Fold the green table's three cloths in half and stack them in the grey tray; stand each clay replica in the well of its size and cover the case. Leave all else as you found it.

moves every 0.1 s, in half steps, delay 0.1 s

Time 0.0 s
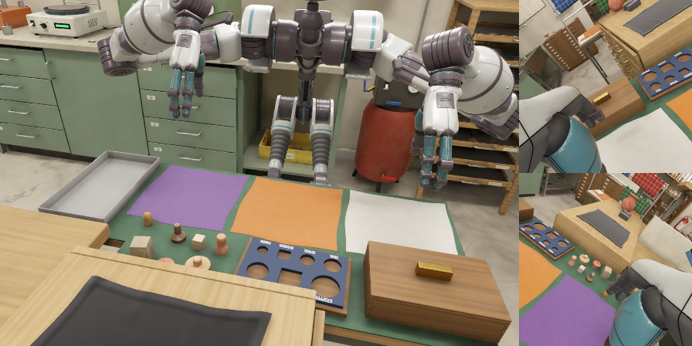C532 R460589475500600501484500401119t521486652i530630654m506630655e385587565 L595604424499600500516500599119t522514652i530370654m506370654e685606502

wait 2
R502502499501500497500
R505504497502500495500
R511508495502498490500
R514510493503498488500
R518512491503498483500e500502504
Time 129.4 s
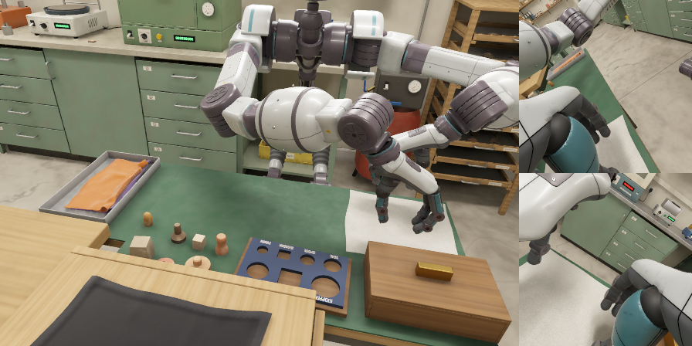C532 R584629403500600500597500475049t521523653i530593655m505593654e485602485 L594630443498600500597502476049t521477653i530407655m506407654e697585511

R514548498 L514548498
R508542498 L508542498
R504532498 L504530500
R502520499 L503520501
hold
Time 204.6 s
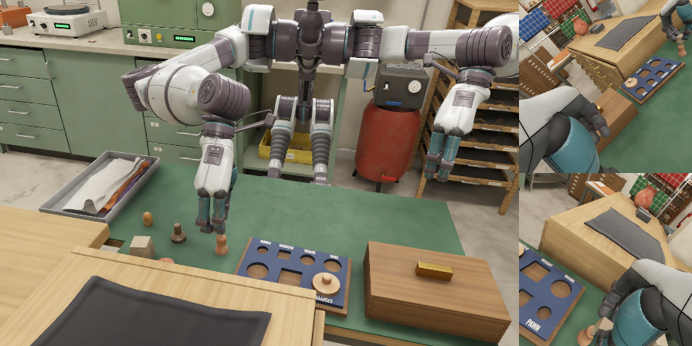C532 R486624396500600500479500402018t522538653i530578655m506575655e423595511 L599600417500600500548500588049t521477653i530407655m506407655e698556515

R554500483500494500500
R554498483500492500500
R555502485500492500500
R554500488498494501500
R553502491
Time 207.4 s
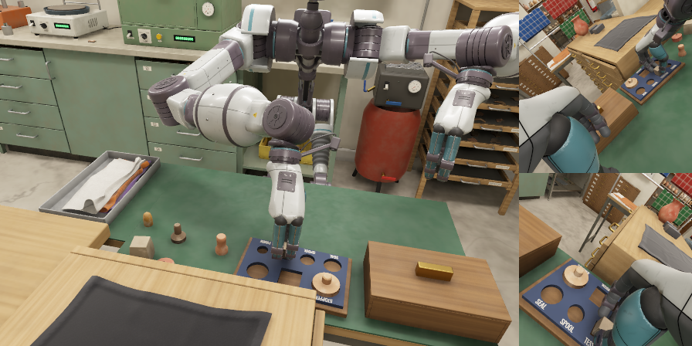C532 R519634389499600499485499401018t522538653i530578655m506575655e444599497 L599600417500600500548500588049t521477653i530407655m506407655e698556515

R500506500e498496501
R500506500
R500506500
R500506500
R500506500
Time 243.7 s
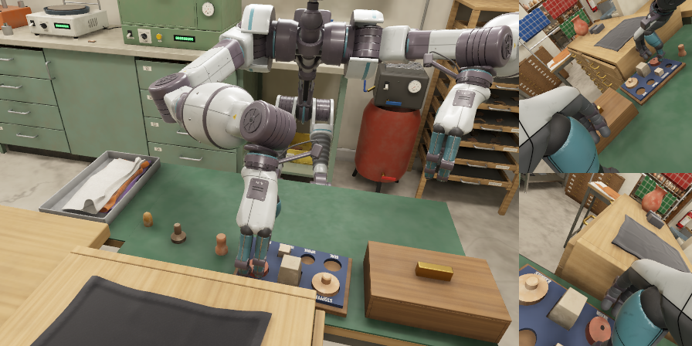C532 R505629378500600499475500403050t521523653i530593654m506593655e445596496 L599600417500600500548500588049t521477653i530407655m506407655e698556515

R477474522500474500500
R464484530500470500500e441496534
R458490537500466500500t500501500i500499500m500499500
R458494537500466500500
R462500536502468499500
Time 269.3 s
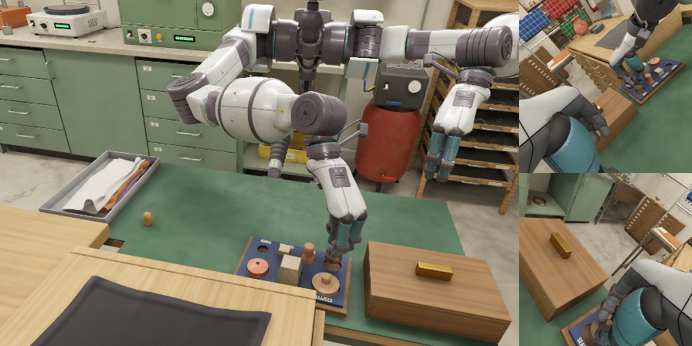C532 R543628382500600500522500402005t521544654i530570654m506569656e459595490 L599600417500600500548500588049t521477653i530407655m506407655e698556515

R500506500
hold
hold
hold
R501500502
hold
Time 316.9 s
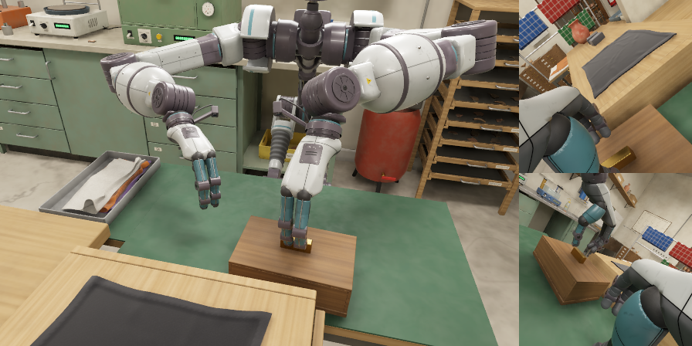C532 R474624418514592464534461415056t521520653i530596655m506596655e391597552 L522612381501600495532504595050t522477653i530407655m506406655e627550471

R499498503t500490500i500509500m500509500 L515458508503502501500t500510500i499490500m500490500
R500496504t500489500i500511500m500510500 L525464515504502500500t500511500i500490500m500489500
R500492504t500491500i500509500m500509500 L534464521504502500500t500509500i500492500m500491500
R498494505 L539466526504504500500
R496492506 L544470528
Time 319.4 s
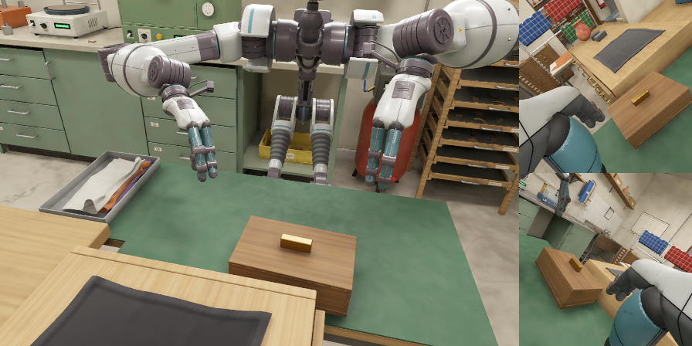C532 R471612428514592464534461415119t522486652i530630654m505630655e387591561 L564593407500600500541499591119t521514652i530371654m506370655e672545492

hold
hold
hold
hold
hold
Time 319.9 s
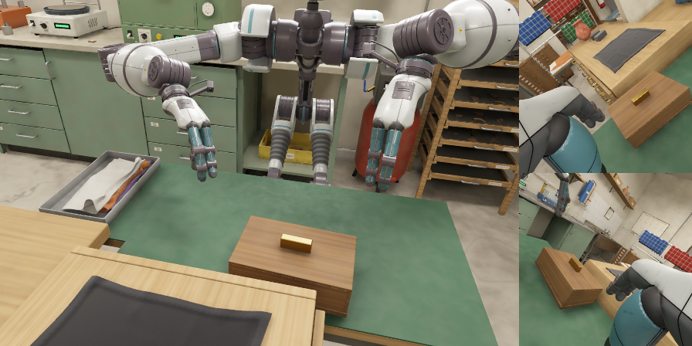C532 R471612428514592464534461415119t522486652i530630654m505630655e387591561 L564593407500600501541499591119t521514652i530371654m506370655e672545492

hold
hold
hold
hold
hold
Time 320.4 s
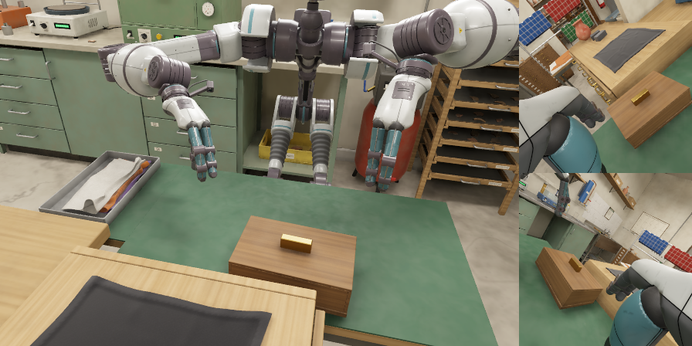C532 R471612428514592464534461415119t522486652i530630654m505630655e387591561 L564593407500600501541499591119t521514652i530371654m506370655e672545492

done
